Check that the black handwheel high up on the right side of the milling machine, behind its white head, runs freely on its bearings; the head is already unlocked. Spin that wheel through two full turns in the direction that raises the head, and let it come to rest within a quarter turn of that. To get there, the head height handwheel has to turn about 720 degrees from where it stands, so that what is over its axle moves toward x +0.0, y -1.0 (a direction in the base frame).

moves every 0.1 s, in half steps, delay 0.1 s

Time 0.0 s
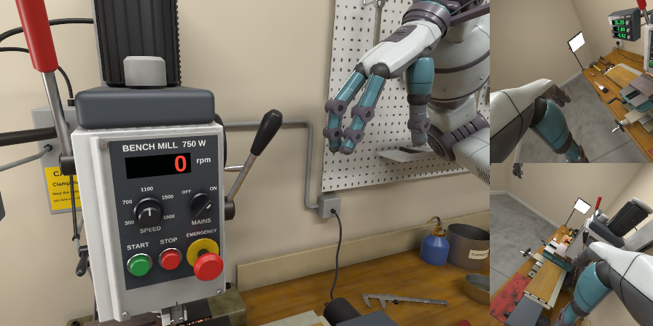C516 R549520360499600500406499466119t521486652i530630654m506630655e632533440 L531511247501600500594499534119t521513652i530370654m506370654e599498157

hold
R498502503499510502500
R493506510499526504500
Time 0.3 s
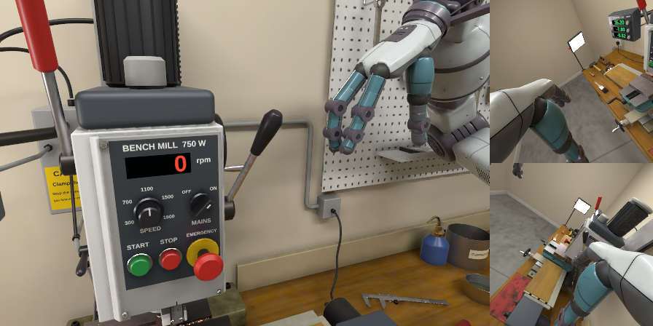C516 R549520360499600500406499466119t521486652i530630654m506630655e632533440 L531511247501600500594499534119t521513652i530370654m506370654e599498157

R489508515500534507500
R488508516498536506500
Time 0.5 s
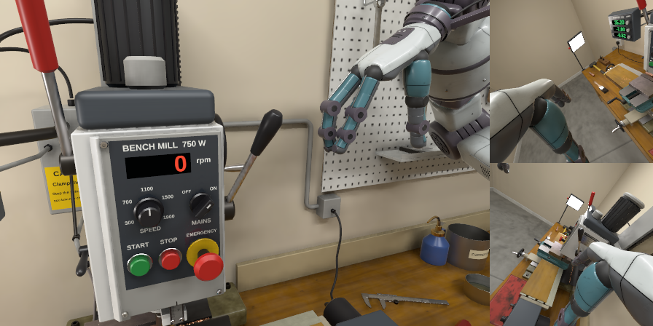C516 R548521361497600500403497477119t521486652i530630654m506630655e635532440 L531511247501600500594499534119t521513652i530370654m506370654e599498157

R486510519498538506500
R482512524498538506500
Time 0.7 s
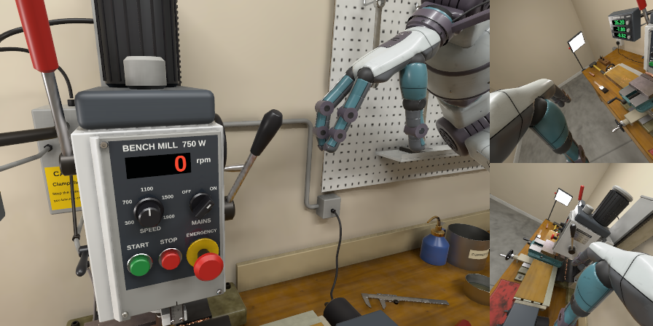C516 R546522363495600499401495491119t521486652i530630654m506630655e639529439 L531510247501600500594499534119t521513652i530370654m506370654e599498157

R480514528498536506500
R479514532498536506500
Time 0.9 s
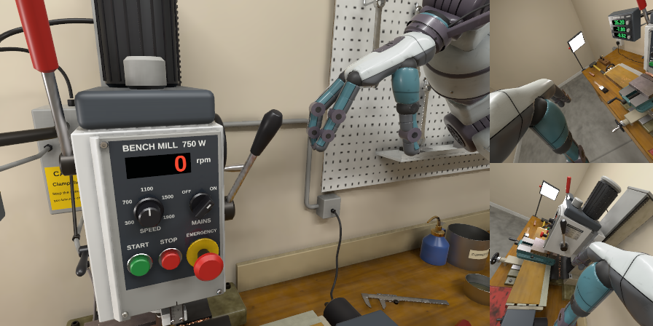C516 R544523366493600499400493505119t521486652i530630654m506630655e643526438 L531511247501600500594499534119t521513652i530370654m506370654e599498157

R477516535498536506500
R475518538498534503500
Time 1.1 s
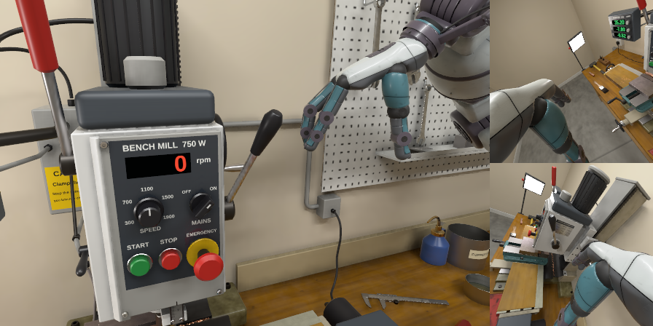C516 R542525369491600499402492519119t521486652i530630654m506630655e647523437 L531511247501600500594499534119t521513652i530370654m506370654e599498157

R472520542498534503500
R470520542498536503500
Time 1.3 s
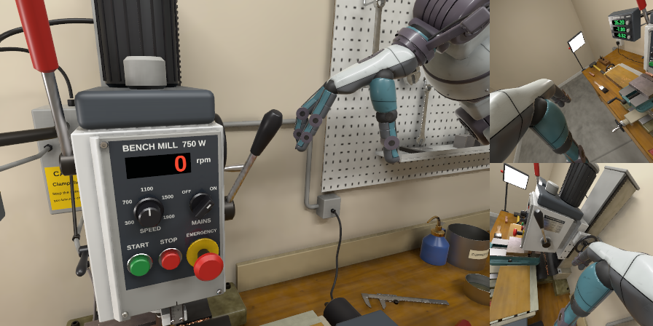C516 R539527374490600499405491531119t521486652i530630654m506630655e649521436 L531510247501600500594499534119t521513652i530370654m506370654e599498157

R467522543498536503500
R463524545498534503500
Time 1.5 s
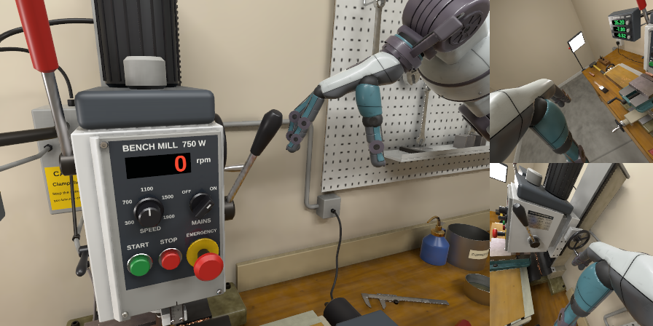C516 R535529378489599499411491544119t521486652i530630654m506630655e650518435 L531511247501600500594499534119t521513652i530370654m506370654e599498157

R458526544499534502500
R455528542497534500500
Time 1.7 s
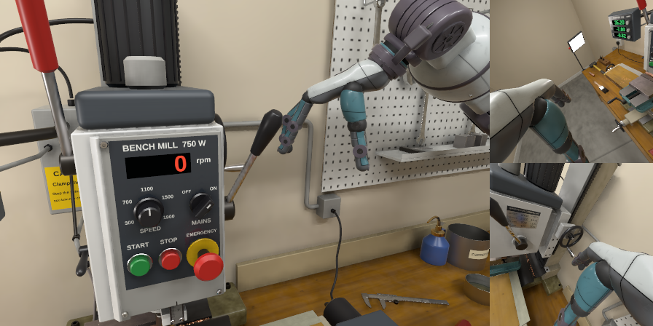C516 R531531383488599499417491555119t521486652i530630654m506630655e649516434 L531511247501600500594499534119t521513652i530370654m506370654e599498157

R452528539496534502500
R451528536496532502500
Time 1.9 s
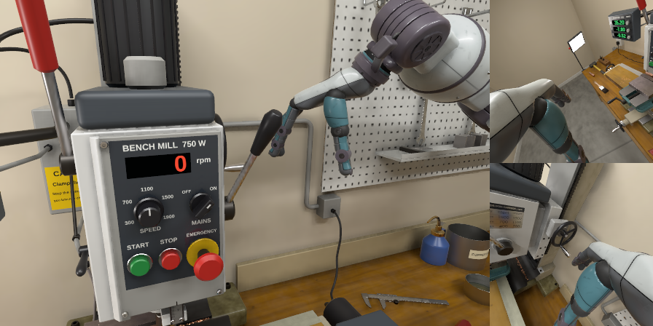C516 R526534387488599498425492565119t521486652i530630654m506630655e647513433 L531511247501600500594499534119t521513652i530370654m506370654e599498157

R452528532497532500500
R455528529496532499500
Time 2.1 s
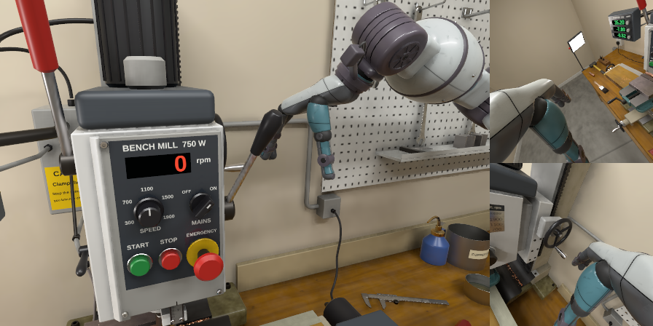C516 R521537391487599498433493574119t521486652i530630654m506630655e643511432 L531511247501600500594499534119t521513652i530370654m506370654e599498157

R458526524494532501500
R463522520494532501500
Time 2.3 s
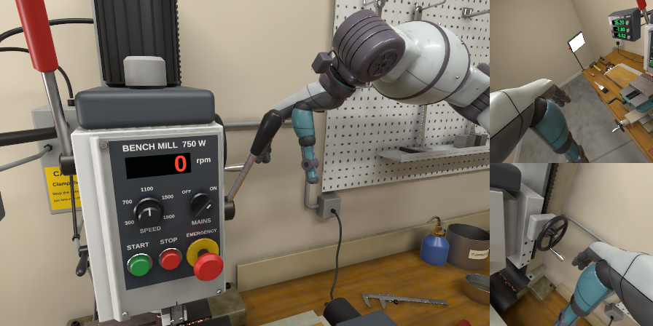C516 R516540394488599497443495582119t521486652i530630654m506630655e638509432 L531511247501600500594499534119t521513652i530370654m506370654e599498157

R467518518496532499500
R471516516496532499500
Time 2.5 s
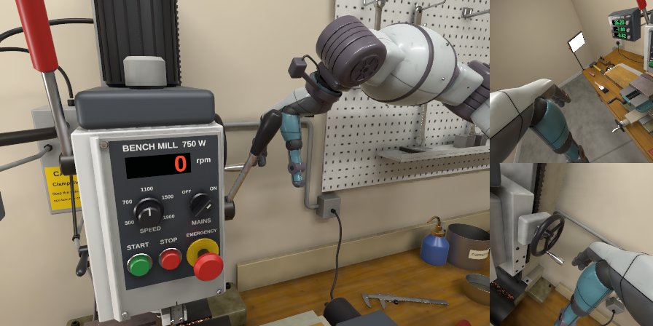C516 R512542396487599496453497588119t521486652i530630654m506630655e633507431 L531511247501600500594499534119t521513652i530370654m506370654e599498157

R480512510496522499500
R490506503497510500500
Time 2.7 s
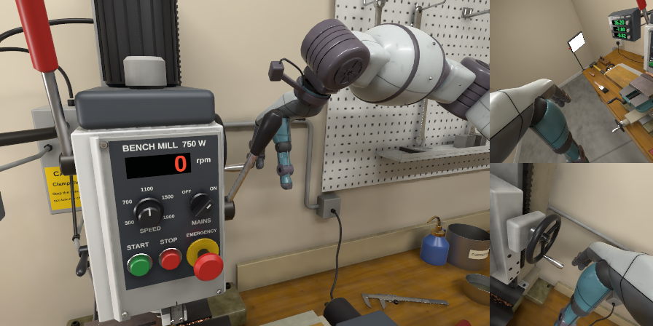C516 R509544398487599496464499593119t521486652i530630654m506630655e628505429 L531511247501600500594499534119t521513652i530370654m506370654e599498157

hold
hold
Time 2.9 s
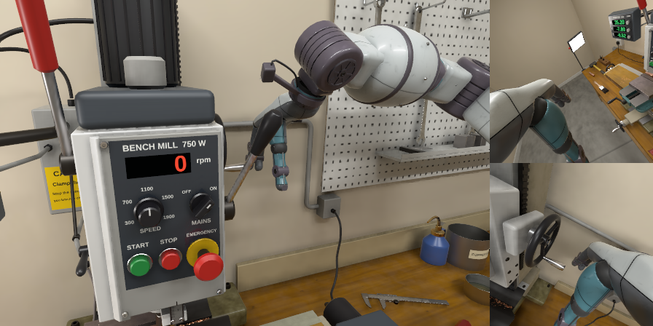C516 R508544398487599495466500594119t521486652i530630654m506630655e626505429 L531511247501600500594499534119t521513652i530370654m506370654e599498157

hold
hold
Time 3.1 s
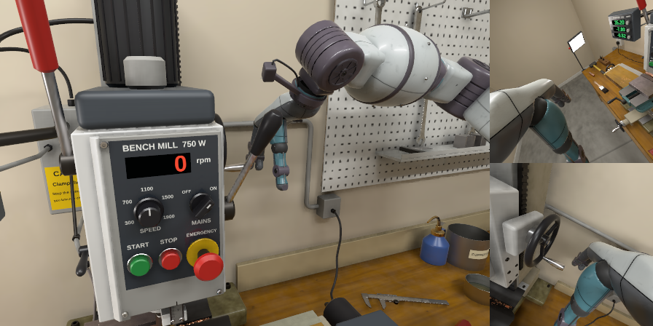C516 R508544398487599495466500594119t521486652i530630654m506630655e626505429 L531510247501600500594499534119t521513652i530370654m506370654e599498157

R485518504
R469538505
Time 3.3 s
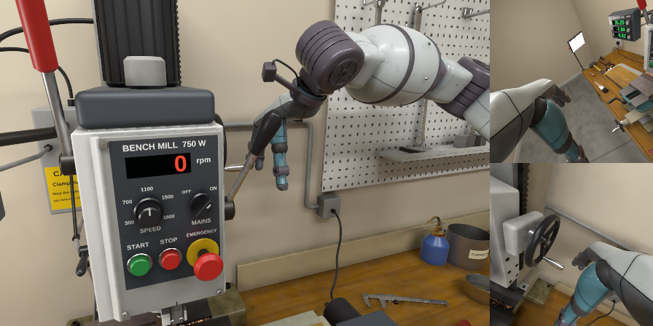C516 R508544398487599495465500594119t521486652i530630654m506630655e626505429 L531511246501600500594499534119t521513652i530370654m506370654e599498157

R455558504
R447568501
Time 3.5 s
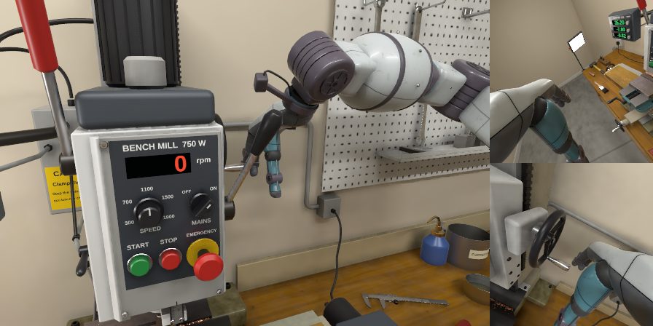C516 R504549399487599495465500594119t521486652i530630654m506630655e623506429 L531510247501600500594499534119t521513652i530370654m506370654e599498157

R454562496
R467546494
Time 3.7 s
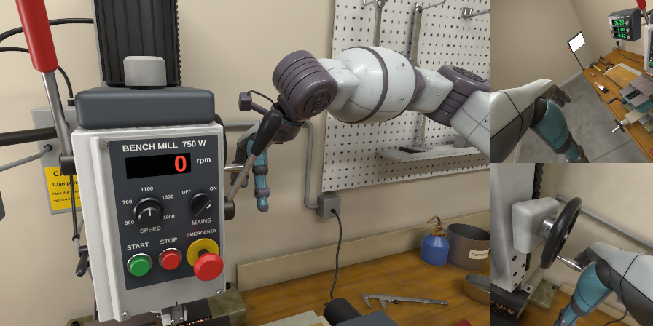C516 R498557399487599495465500594119t521486652i530630654m506630655e618509430 L531511247501600500594499534119t521513652i530370654m506370654e599498157

R485522494
hold
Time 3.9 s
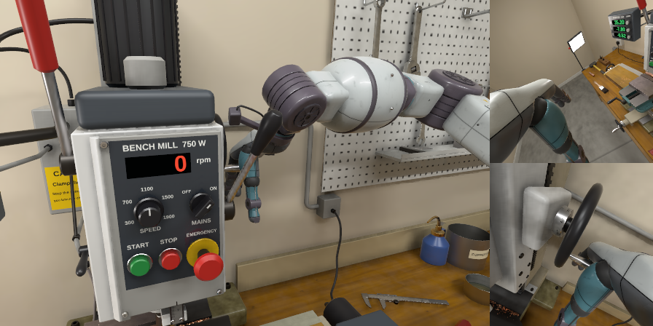C516 R495561398487599495465500594119t521486652i530630654m506630655e614511430 L531511247501600500594499534119t521513652i530370654m506370654e599498157

hold
hold
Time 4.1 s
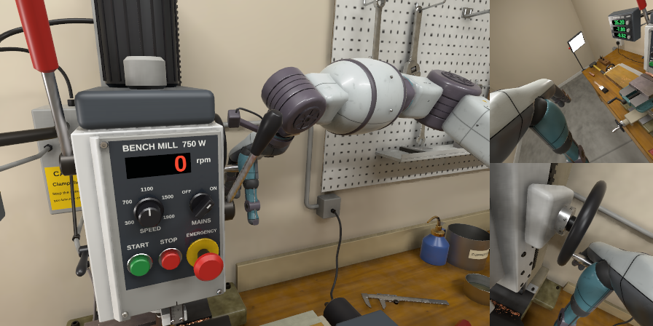C516 R495561398487599495465500594119t521486652i530630654m506630655e613512430 L531510247501600500594499534119t521513652i530370654m506370654e599498157

R499502502
Rt522511503i501509497m500504500
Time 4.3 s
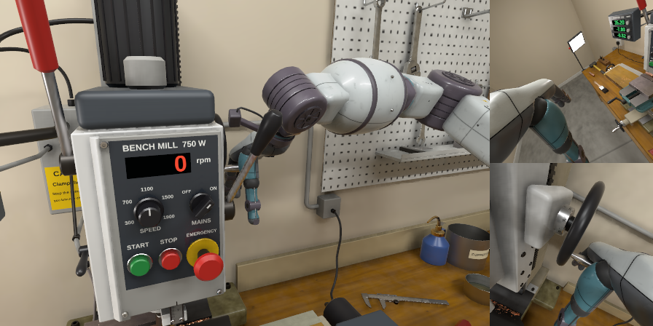C516 R495561398487599495465500594119t521486652i530630654m506630655e613512430 L531510247501600500594499534119t521513652i530370654m506370654e599498157

R500500500t559547496i503525488m500520496
Rt573583475i505534479m500537488
